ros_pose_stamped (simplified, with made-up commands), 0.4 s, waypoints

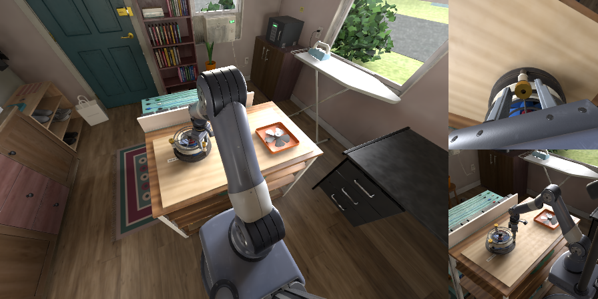R 552 32 162, 0 0 -100, -65 76 0, 45. Base. Head -22 52. Camera 11 126 796, 57 -23 -79, -37 -93 0
pose: {position: {x: 0.5522, y: 0.0322, z: 0.1617}, orientation: {x: 0.349, y: -0.937, z: -0.001, w: 0.001}}
gripper: {position: 0.0447}
base: {forward: 0.0000, left: 0.0000, turn_left: 0.000}
head: {pan: -0.383, tilt: 0.907}

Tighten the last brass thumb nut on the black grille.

pose: {position: {x: 0.5389, y: 0.0314, z: 0.2011}, orientation: {x: 0.350, y: -0.937, z: -0.001, w: 0.001}}
head: {pan: -0.380, tilt: 0.904}
